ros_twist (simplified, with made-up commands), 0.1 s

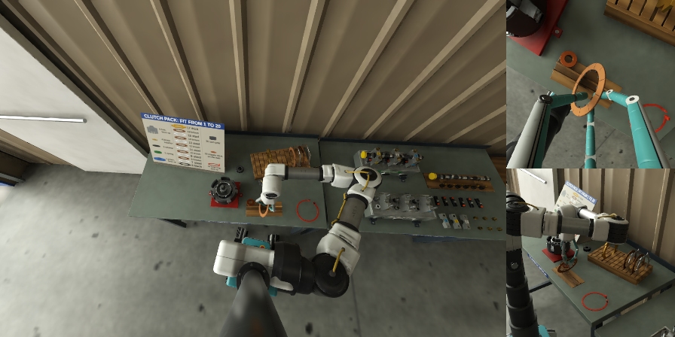R 300 -20 113, 0 -1 -100, 20 -98 1, 13, tips 0 -13 199, 11 6 200, -11 7 199. Base. Camera 38 7 1122, 42 9 -91, 20 -98 0

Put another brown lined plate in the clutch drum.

twist: {linear: {x: 0.022, y: -0.125, z: -0.089}, angular: {x: 0.00, y: 0.00, z: 0.00}}
gripper: {position: 0.013}
thumb: {thumb_x: 0.000, thumb_y: 0.000, thumb_z: 0.000}
index: {index_x: 0.000, index_y: 0.000, index_z: 0.000}
middle: {middle_x: 0.000, middle_y: 0.000, middle_z: 0.000}
cmd_vel: {linear: {x: 0.000, y: 0.000}, angular: {z: 0.00}}
